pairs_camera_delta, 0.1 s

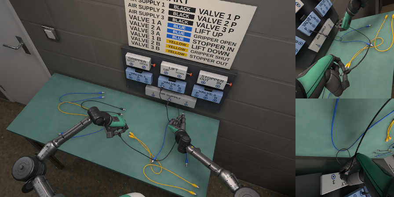R 189 106 1139, 35 -75 56, -55 32 77, 4, tips 15 37 125, 24 55 126, 7 56 126, -10 43 56, -22 42 51. L -150 181 1068, -12 68 73, -84 32 -43, 1, tips 18 -35 105, 20 -57 108, 7 -45 63, -10 -43 56, -22 -42 51. Base. Camera 1104, -1 -59 -80

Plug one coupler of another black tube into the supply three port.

R: position x=+7 y=-19 z=+13 rotation rx=+0.0 ry=-0.3 rz=-0.2 grip=-4 thumb thumb_x=+1 thumb_y=+12 thumb_z=-4 index index_x=-1 index_y=-6 index_z=-2 middle middle_x=-1 middle_y=-6 middle_z=-2 ring ring_x=+0 ring_y=+0 ring_z=+0 little little_x=+0 little_y=+0 little_z=+0 | L: position x=+25 y=-22 z=-28 rotation rx=-3.4 ry=+3.1 rz=+8.5 grip=-1 thumb thumb_x=+1 thumb_y=-7 thumb_z=-3 index index_x=+0 index_y=+8 index_z=-4 middle middle_x=+0 middle_y=+0 middle_z=+0 ring ring_x=+0 ring_y=+0 ring_z=+0 little little_x=+0 little_y=+0 little_z=+0 | base forward=+0 left=+0 turn_left=+0.0
